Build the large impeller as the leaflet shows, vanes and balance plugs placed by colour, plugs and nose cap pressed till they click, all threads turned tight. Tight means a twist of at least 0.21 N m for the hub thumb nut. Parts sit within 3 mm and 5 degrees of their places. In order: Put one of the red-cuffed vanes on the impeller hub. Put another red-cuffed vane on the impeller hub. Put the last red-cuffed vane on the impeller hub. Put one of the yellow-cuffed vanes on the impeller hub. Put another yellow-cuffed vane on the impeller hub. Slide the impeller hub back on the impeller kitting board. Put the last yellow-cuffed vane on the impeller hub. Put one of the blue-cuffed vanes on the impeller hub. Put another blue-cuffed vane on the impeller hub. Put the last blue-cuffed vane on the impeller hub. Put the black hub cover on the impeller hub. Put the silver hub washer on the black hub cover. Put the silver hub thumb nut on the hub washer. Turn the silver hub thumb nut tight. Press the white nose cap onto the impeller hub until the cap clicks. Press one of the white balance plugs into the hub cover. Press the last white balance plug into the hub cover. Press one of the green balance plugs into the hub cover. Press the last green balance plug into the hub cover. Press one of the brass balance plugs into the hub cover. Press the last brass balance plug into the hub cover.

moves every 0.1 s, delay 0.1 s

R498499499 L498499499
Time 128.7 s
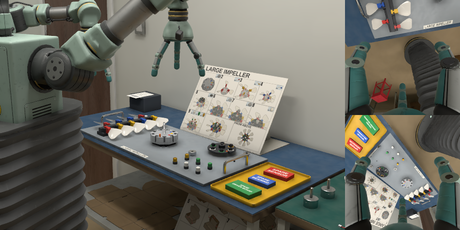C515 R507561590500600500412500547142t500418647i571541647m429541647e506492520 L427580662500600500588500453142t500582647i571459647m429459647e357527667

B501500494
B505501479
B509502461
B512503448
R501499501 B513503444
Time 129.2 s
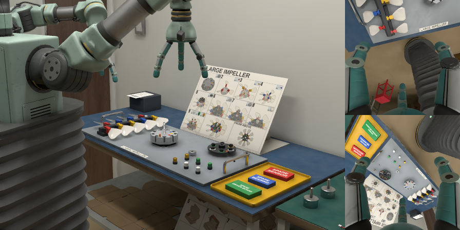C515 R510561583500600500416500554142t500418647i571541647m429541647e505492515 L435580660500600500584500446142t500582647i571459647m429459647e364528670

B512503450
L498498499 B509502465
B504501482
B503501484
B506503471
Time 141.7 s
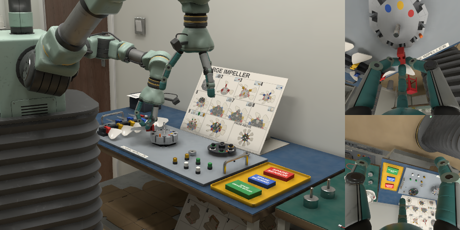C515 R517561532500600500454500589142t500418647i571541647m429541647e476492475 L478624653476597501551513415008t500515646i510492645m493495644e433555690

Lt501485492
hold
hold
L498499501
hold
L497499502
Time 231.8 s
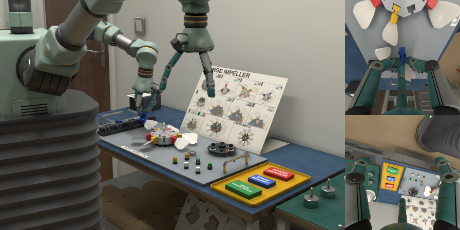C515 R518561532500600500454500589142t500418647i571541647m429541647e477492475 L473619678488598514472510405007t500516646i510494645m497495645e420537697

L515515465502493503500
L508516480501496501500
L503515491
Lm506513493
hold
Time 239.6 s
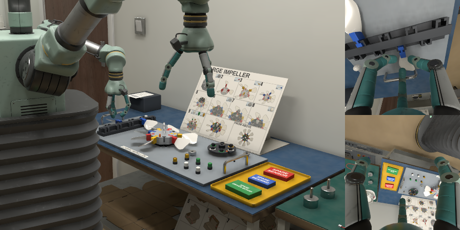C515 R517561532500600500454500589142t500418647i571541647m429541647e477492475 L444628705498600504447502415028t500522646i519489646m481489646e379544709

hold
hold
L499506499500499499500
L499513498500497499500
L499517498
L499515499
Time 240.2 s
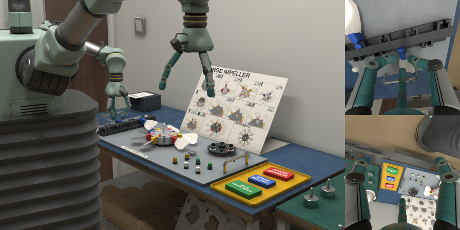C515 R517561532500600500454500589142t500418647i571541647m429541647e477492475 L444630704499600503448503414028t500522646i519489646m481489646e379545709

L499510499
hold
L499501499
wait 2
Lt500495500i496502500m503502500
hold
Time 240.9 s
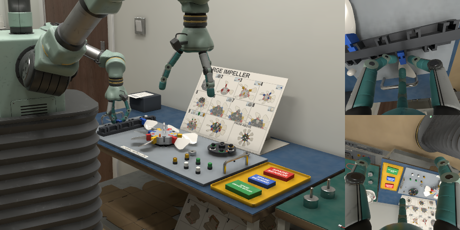C515 R517561532500600500454500589142t500418647i571541647m429541647e477492475 L444634704499600503449503414028t500522646i519489646m481489646e380547709

Lt500495500i496502500m503502500
Lt500495500i496503500m504502500
Lt500495500i496503500m503502500
Lt500501500i496503500m504502500
Li500501500m504503500
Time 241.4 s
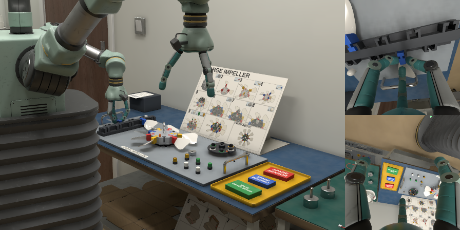C515 R517561532500600500454500589142t500418647i571541647m429541647e477492475 L444634704499600503449503414017t500516647i514491647m485491647e380547709

Lt500501499m504503500
Lm504504499
L499499499m505504499
hold
Lm505504500
Lm505505499
Lm506505499
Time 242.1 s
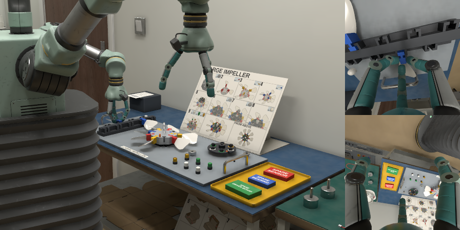C515 R517561532500600500454500589142t500418647i571541647m429541647e477492475 L444634704499600504449503414015t500518647i514492647m490492648e380547709

Lt500496498i495502498m505506496
Lt500490496i488506494m512510492
Lt500485493i482510489m518513486
Lt500484492i484511489m516513487
Lm514513489
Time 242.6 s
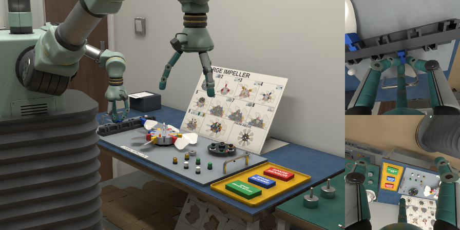C515 R517561532500600500454500589142t500418647i571541647m429541647e477492475 L444634704499600504449503414008t500516646i510493645m496494646e380547709

Li486511491
hold
hold
L499489499
L500477498500499500500t500484492i487512490m512513490
L501462496500497500500
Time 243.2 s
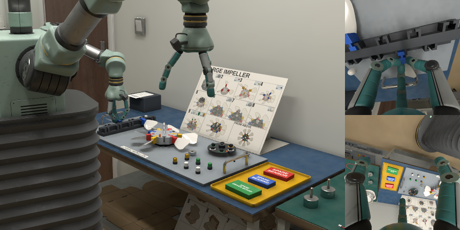C515 R517561532500600500454500589142t500418647i571541647m429541647e477492475 L444633704499600504449503414007t500516646i509493645m496494645e380547709

L504452492500493500500
L513450481501482501500
L523454470502469502500
L534466456503454504500i487512490m511512491
L542479445503443505500
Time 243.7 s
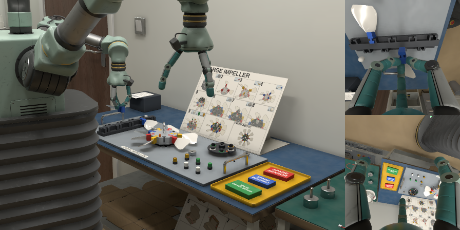C515 R517561532500600500455500589142t500418647i571541647m429541647e477492475 L448616699498600504469503405007t500516646i510494645m497494645e381540709

L547490438503435505500
L548496435502432505500i487513490m510513492e578504478
L549498435501430506500e573507475
L548499435500430506500
L548499435498430506500
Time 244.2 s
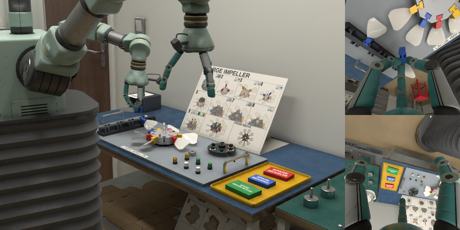C515 R518561532500600500454500589142t500418647i571541647m429541647e477492475 L467613675487599501551507415007t500517646i510494645m497495645e408539703

L548499435497430505500
L548500436496431504500m508513492
L547502438496432504500
L542509443496437503500
L536516451496445502500
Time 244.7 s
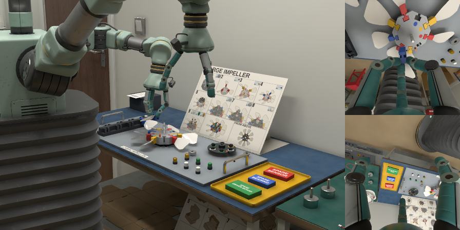C515 R518561532500600500454500589142t500418647i571541647m429541647e476492475 L488613648488598483599511497007t500517646i510495645m497495645e432549690

L525525466497461501500
L514529479497476500500
L506527491t500483491i487513490m507513493
L501521497499495500500
hold
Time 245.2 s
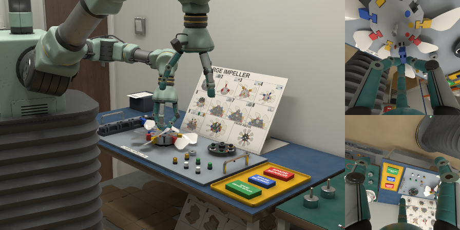C515 R518561532500600500454500589142t500418647i571541647m429541647e476492475 L495623639495597476594513531007t500517646i510495645m497495645e436558686

hold
Lm506513494
hold
hold
hold
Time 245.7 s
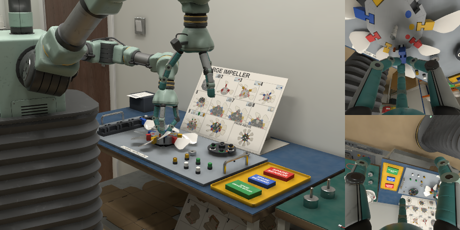C515 R518561532500600500454500589142t500418647i571541647m429541647e476492475 L495625638494597476594513532007t500517646i510495645m497495646e436560686

hold
L498499501t500482490i488514490m505513494
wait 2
L498499499507498500500m504512495
L497499498514496501500
L498500497515495501500
L498502498512496501500
L499502499
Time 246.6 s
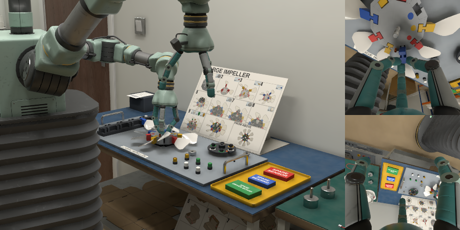C515 R517561532500600500454500589142t500418647i571541647m429541647e476492475 L495625638494599486593511536007t500517646i510495645m497495645e439558684

L498502500503499501500
hold
hold
hold
hold
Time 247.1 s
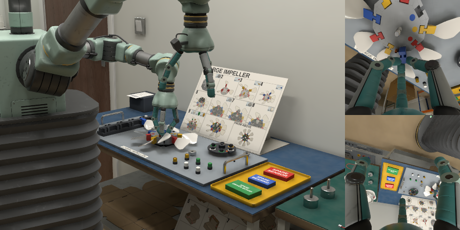C515 R518561532500600500454500589142t500418647i571541647m429541647e476492475 L495626638493599492592509539007t500517646i510495645m497495645e440557682

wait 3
L499499500
L499500499
L499502499
L499504499t501481490i488515490m503512496
L498506500
L498509500
L498511500
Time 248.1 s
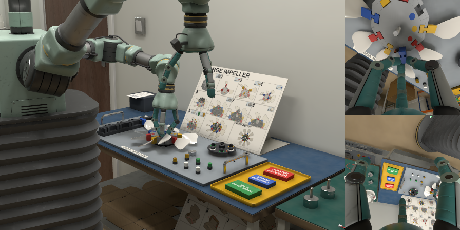C515 R518561532500600500454500589142t500418647i571541647m429541647e476492475 L495628638493599492592509539007t500517646i510495645m497495646e441557682

L499512500
L499510500
L499508500
hold
hold
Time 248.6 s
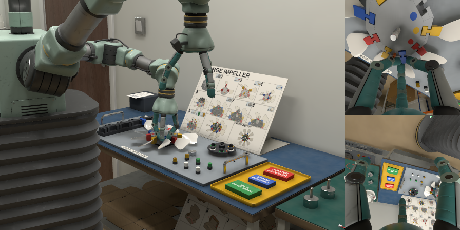C515 R518561532500600500454500589142t500418647i571541647m429541647e476492475 L495632638493599492592510539007t500517646i511495645m497495646e441560682

hold
hold
L499500500500500500500t501486493i489510493m502508497
Lt500495498i497504498m501503499
Lt500501500i501500500m499500500
Lt500502500i502499500m498499500
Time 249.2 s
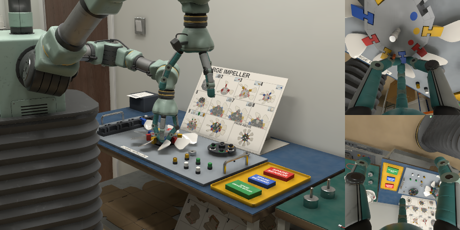C515 R517561532500600500454500589142t500418647i571541647m429541647e477492475 L495633638493599492592509539008t500517646i511494646m497495646e441561681

Lt500503500i503499500m497499500
L498497499t500504500i504498500m497498500
L498488499t500506500i508496501m487494501
L498476501500499500500t500503500i509495501
L496462508500497500500t500499500i505497501m490496501
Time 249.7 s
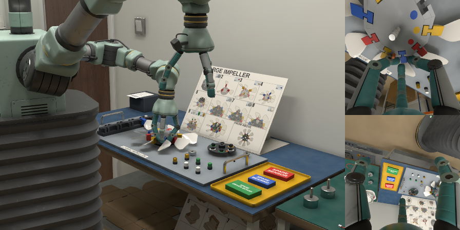C515 R518561532500600500454500589142t500418647i571541647m429541647e477492475 L495632638493599492592510539019t500523647i515492646m492492646e441561681

L493454518500495500500i501499500m495499500
L487457536501490499500
L482467554501486498500
L477480569502481498500m499500500
L474490577502479498500
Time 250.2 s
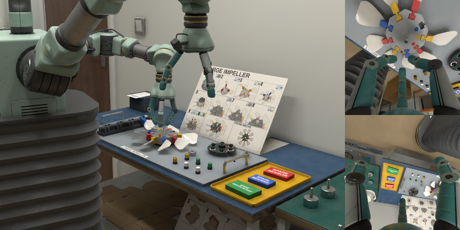C515 R518561532500600500454500589142t500418647i571541647m429541647e476492475 L492618646495600492588508547028t500522647i519489646m482489647e435551688

L473496581502477499500
L473498582502477499500
L473499582502477499500
L473500581503478498500
L474507575503480499500
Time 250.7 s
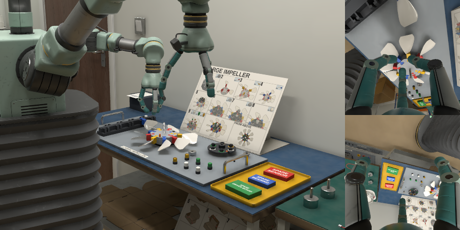C515 R517561532500600500454500589142t500418647i571541647m429541647e477492475 L482616677499600493571505571028t500522647i519489646m481489647e415550700

L477514566503482499500
L483524548502487500500
L489529530501491500500
L495527514
L497521506
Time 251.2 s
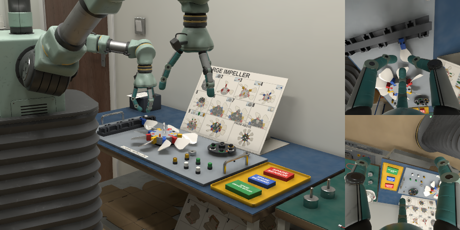C515 R517561532500600500454500589142t500418647i571541647m429541647e477492475 L475622701501600496553503585028t500522647i519489646m481489647e404553705

L499512502
hold
L499501499
hold
hold
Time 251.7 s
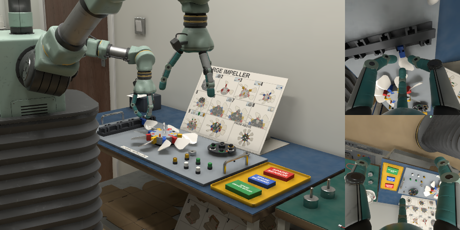C515 R517561532500600500454500589142t500418647i571541647m429541647e477492475 L474628703501600496552503586028t500522647i519489646m481489647e404556705

hold
L499499499
hold
L499499498
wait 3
L499506500501499500500
L498513501
L498517501
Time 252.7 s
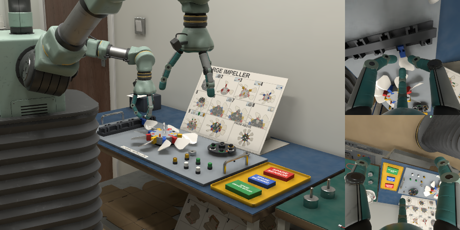C515 R517561532500600500454500589142t500418647i571541647m429541647e477492475 L474629702501600497551502586028t500522647i519489646m481489647e404556705

L498515501
L499509500
hold
hold
L499499499
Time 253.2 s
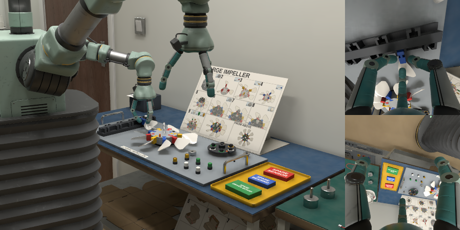C515 R517561532500600500454500589142t500418647i571541647m429541647e477492475 L474634703501600497551502586028t500522647i519489646m481489647e404559705

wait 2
Lt500495500i496502500m504503500
hold
Lt500495500i496502500m504503500
Lt500495500i496502500m505502500
Lt500499500i496502500m505502500
Li496502500m505503500
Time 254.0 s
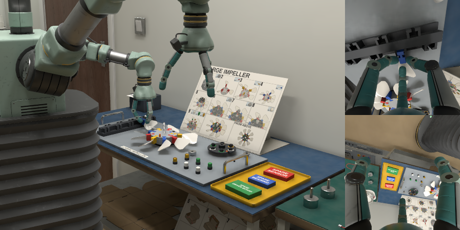C515 R517561532500600500454500589142t500418647i571541647m429541647e477492475 L474634703501600497551502586018t500517647i515491646m486492647e404559705

Li500501500m505504500
Lt500500499m505504499
Li501500500m506504499
Lm506505499
Lt500498499i498501499m503503498
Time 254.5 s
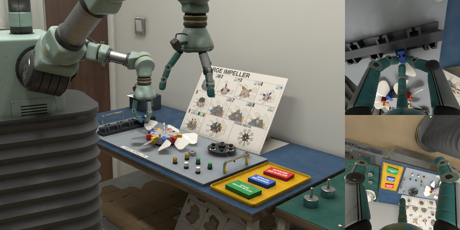C515 R517561532500600500454500589142t500418647i571541647m429541647e477492475 L474634702501600497551502586015t500519647i514492647m491493648e404559705

Lt500492497i491505496m509507494
Lt500486494i484509491m515511489
Lt500484492i482511488m517513487
Lt500484492i484511489m512512490
Lm512512490
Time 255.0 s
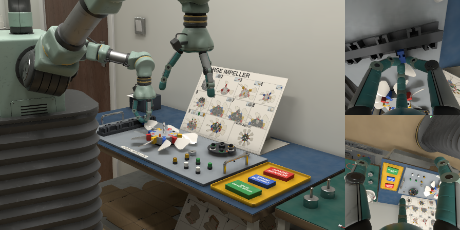C515 R517561532500600500454500589142t500418647i571541647m429541647e477492475 L474634702501600497551502586007t500517646i510493646m497495645e404559705

Li485511490
Lt500484492i485512490
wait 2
L499490500i485512489m511512491
L500479499500499500500
L504465495500494500500
L510457488499487499500
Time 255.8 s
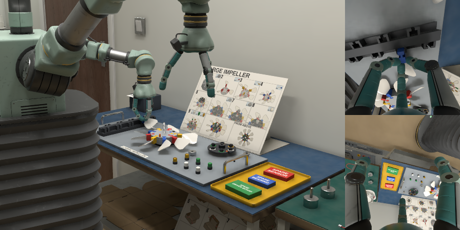C515 R517561532500600500454500589142t500418647i571541647m429541647e477492475 L474631702501600497550502586007t500516646i510493645m497495645e404558705

L523461474497473498500i486513489m509511492
L534471460495460496500
L544483449494449494500
L549491443495443493500m507511494
L552496440496440491500
